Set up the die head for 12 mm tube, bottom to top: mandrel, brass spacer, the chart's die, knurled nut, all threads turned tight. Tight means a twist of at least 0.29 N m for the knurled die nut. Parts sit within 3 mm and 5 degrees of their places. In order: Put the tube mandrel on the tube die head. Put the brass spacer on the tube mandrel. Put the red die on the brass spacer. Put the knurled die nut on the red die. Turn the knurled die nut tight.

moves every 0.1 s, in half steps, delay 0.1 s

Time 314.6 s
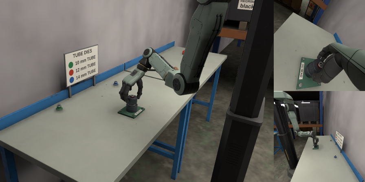C525 R503650558500600500417500444061t520516648i531596650m508597650r487549580e562602502

R500502500
hold
hold
Rt500503500i500498500m500497500
Rt500505500i500495500m500495500
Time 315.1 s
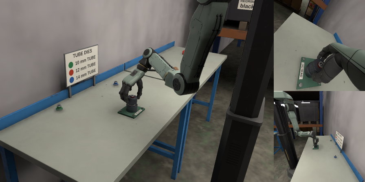C525 R503651558500600500417500445061t520516648i531596650m508597650r487549580e562602502

Ri500495500m500495500
R500500500500502500500t500499500i500495500m500495500
R500500500500504500500i500495500m500495500
R498500500500508500500i500499500m500495500
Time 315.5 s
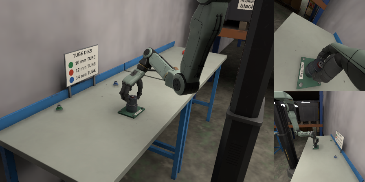C525 R503651558500600500416500445054t520518649i531591650m508591650r487549580e562602502

R500500500500520500500t500507500i500498500m500497499r500500499
R502500500500534500500t501514499i499495499m500496498r500500496
R502500500500550500500t501520497i499492498m500493497
R500500500500564500500t502518497i499491498r500500496
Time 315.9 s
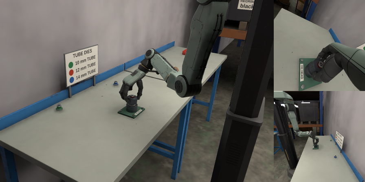C525 R503651558500600500407500463051t519519649i531590650m508589650r487549577e564603498

R500500500500572500500t502518497i499490498m500490497r500500497
R498500500502572500500m500490498r500500497
R498500500502570500500r500501497
R500500500502568500500
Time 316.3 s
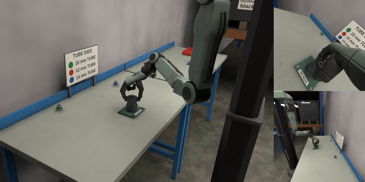C525 R503651559501600499401501515050t519520648i531589649m508589649r487549573e571604485

R500500500502564500500r500501497
R500500500502560500500
R500500500502556500500t502519497r500501497
R500500500502552500500
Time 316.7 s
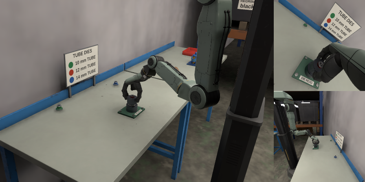C525 R503651559500600499419500559050t519520649i531589649m508589650r487550570e577604475

R500500500500550500500
R500500500500552500500r500501499
R500500500500552498500
R500500500502552498500
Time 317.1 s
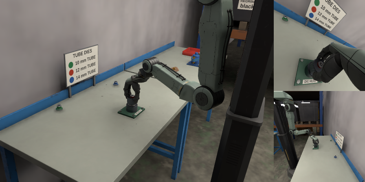C525 R503651559500600499448500585050t519520649i531589649m508589650r487551568e581603473

R500500500502554500500
R500500502500556500500
R500500502500558500500
R500500500500564500500
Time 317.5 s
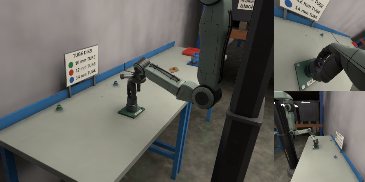C525 R503651559500600500487500599050t519520649i531589649m508588650r487552567e580604477

R500500500500570500500
R500500502500572500500
R500500502500572498500
R500500500498572498500
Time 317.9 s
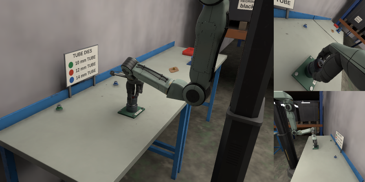C525 R503651559499600500538500592050t519520649i531589649m508588650r487552567e571604484

R500498500498566500500
R500498502498554500500
R500498502498538498500
R500498500498518498500
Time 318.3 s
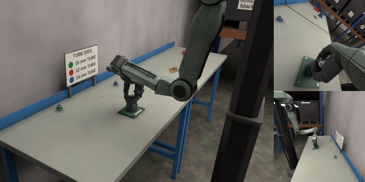C525 R503651559500600500575500567050t519520649i531589649m508588650r487552567e558603491

Rt504519497i499491499
hold
R500498502500500500500
Rt502512499i499494499m500495499
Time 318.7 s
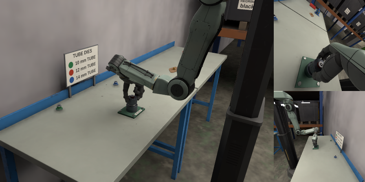C525 R503651559500600499578500563050t520520649i531589650m508588650r487552567e556603493

Rt500502500i500499500m500499500
R500500502500498500500t499500500i500501500m500501500
R500500500500496500500t500499500
R500500500500490500500i500501500m500501500
R500500500500476500500i500501500m500501500
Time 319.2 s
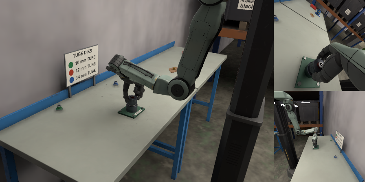C525 R503651559500600500576500565054t519517649i531590650m508590650r487552567e556603492

R500500500500460500500t500497500i500504500m500504500
R500500500500444502500t500496500i500505500m500507500r500498505
R502500500500434502500i500505500r500497507
R502500498500428500500t500500499m500503500r500497508
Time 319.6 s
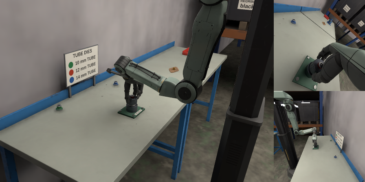C525 R503651559500600499550501587061t519514649i531594650m508596650r487550570e563604488

R500502498502428500500t500502500r500499507
R500502500502430502500m500499500
R500500500500432502500r500500503
R500500500500436502500
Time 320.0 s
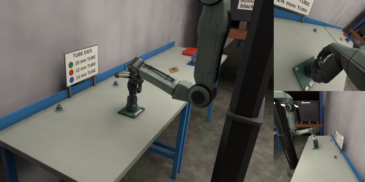C525 R503651559501600500498500600062t519516649i531596650m508597650r487548578e576604480

R500500500500442502500r500500501
R500500498500446502500
R498500500500446502500
R500502500500448502500
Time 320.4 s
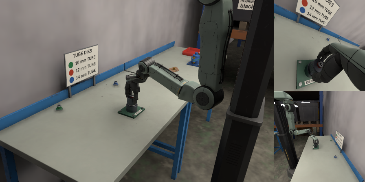C525 R503651559501600499455501590061t519516649i531596650m508596650r487548580e581603474

R500500500500450502500
R500500500502450500500
R500500500502448500500
R500500500500446500500
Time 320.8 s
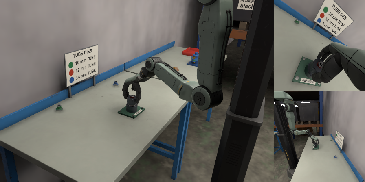C525 R503651559500600500425500566061t519516649i531596650m508596650r487548580e579603473

R500500500498444500500
R500500500498440500500
R500500500498434500500
R500500500498430500500
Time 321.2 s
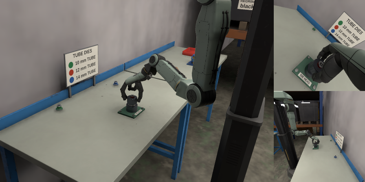C525 R503651559500600500404500527061t519516649i531596650m508596650r487548580e574604478

R500500500498430500500
R500500500498430500500
R502500500498428500500
R500500500498434500500
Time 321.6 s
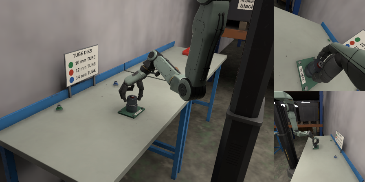C525 R503651559499600500404499474061t519516649i531596650m508596650r487548580e568604492

R500500500500448498500
R500500498500468498500
R500500498498486498500
hold
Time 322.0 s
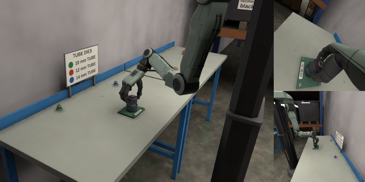C525 R503651558500600500417500444061t519516649i531596650m508596650r487548580e562602502

hold
hold
Rt500503500i500496500m500496500
Rt500505500i500495500m500494500
R500500500500502500500i500495500m500494500
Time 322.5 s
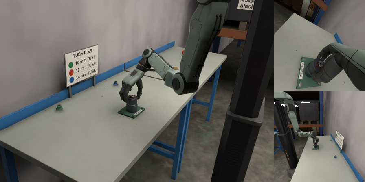C525 R503651558500600500418500443060t519516649i531595650m508595650r487548580e562602503

Rt500499500i500495500m500494500
R500500500500504500500t500499500i500495500m500498500
R500500500500508500500t500504500i499499500m500498499
R502500500500520500500t501512498i499497499m500495498r500500497
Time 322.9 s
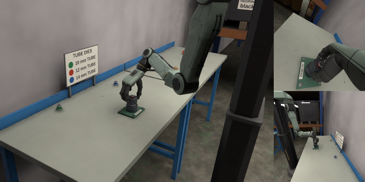C525 R503651558500600500417500444054t519517649i531590650m508590651r487548580e562602503

R502500500500534500500t502519497i499494498m500492497r500500496
R502500500502552500500t502519497i499492498m500491497
R500500500502566500500i499491499m500490498r500500496
R500498500502570500500t502518497
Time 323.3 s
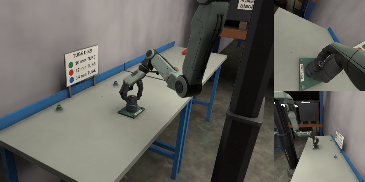C525 R503651559500600500406500467050t519520648i531590649m508590650r487548576e566603496

R500498500500572500500r500500497
R502500500500570500500r500501497
R502500500502568500500
R502500500502566500500r500501497
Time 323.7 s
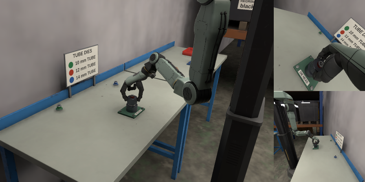C525 R503651559500600499402500520050t519520648i531590650m508589650r487549572e572604482

R502500498502560498500
R500500500502556498500t501518497r500501498
R500500500502554500500
R502500500500552500500r500502498
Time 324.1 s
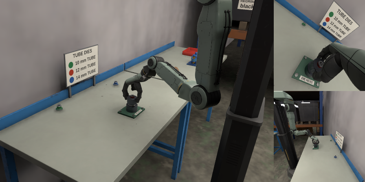C525 R503651559500600500421500562050t520520648i531590650m508589650r487550569e578604474

R502500500500552498500
R502500498500552498500
R502500498500552500500
R502500500500552500500
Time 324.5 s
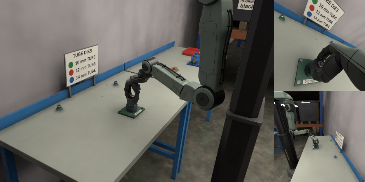C525 R503651559500600500452500588050t520520648i531590650m508589650r487552567e582603473

R502500500500556498500
R502500500500560498500
R502500500500564500500
R502498500500566500500
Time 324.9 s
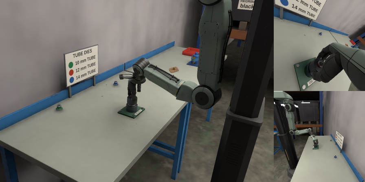C525 R504651559500600500492500600050t520520648i531590650m509589650r487552567e579604478

R502500500498570500500
R500500500498572500500
R500498500498572498500
R500498500498568498500t499519497
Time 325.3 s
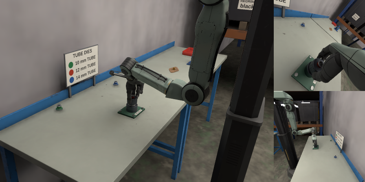C525 R504651558499600500543500590050t520520648i531590650m508589650r487552567e568604485

R500498500500554500500
R502498500500538500500
R502498498498520500500
hold
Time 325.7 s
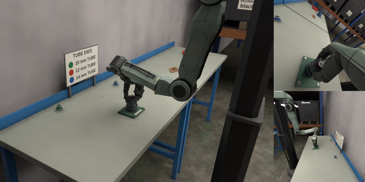C525 R504651558500600501576500565050t519519648i531589650m508589650r487552567e557603492

hold
Rt501512498i500495499m499494498
Rt500503500i500499500m500499500
R502498500500494500500t500499500i500501500m500501500
R502498500500490500500
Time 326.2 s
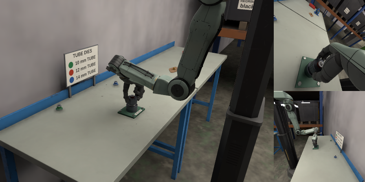C525 R504651558500600500578500563051t519519649i531590650m508589650r487552567e556603492

R500500500500480500500t499500500i500501500m500501500
R500500500498466500500i500501500m500502500
R500500500498448500500t500497500i500504500m500504500
R500500500500434502500t500496500i500506500m500507500r500498504
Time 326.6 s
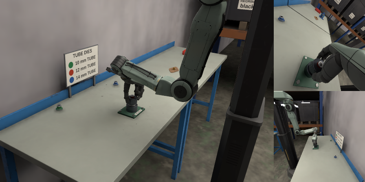C525 R504651558501600500567500574055t519517649i531591650m508590650r487552567e560603490

R502500500502428502500t500497500i500504500m500505500r500497507
R502500500502428502500t501500500r500497508
R500502500500430502500t501502500r500499507
R498502502500430502500r500500505
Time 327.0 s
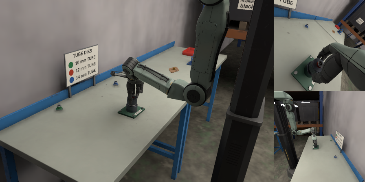C525 R504651558500600500522500598063t519514649i531596650m508597650r487549574e573604482

R498500502502436502500
R498498500502442502500r500500502
R500500500500444502500
R500500500500446500500
